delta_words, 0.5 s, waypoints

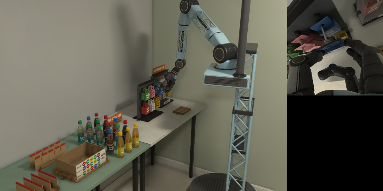R 162 867 2786, -52 85 12, 78 40 48, 58, tips 0 -37 175, 30 33 179, 0 45 178, -30 -26 119. Base. Camera 1901, 0 31 95, 100 0 0

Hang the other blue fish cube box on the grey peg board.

R left 13 down 2 away 4 tipaway 1 close 15t500506499i500490498m500500500r500500500 B500500500
